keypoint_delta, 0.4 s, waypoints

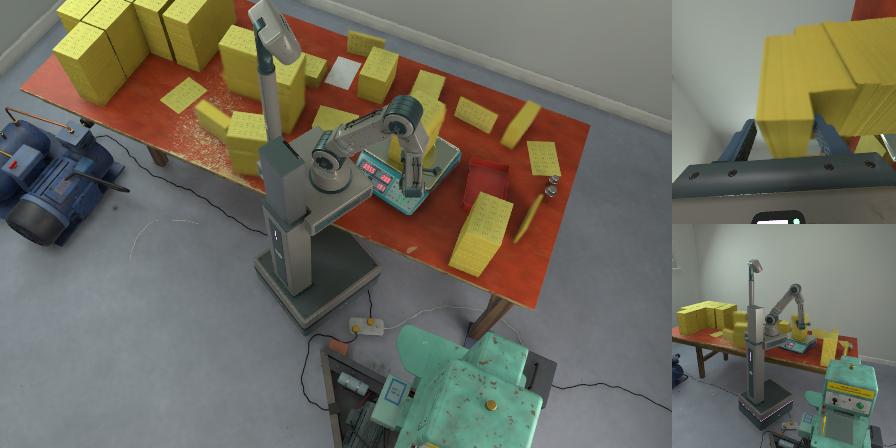R 335 1580 1189, 8 0 100, 1 100 0, 70. Base. Camera 1940, 3 89 46, 100 -3 0

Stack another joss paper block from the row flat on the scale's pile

R484500476499501501499501501 B500500500
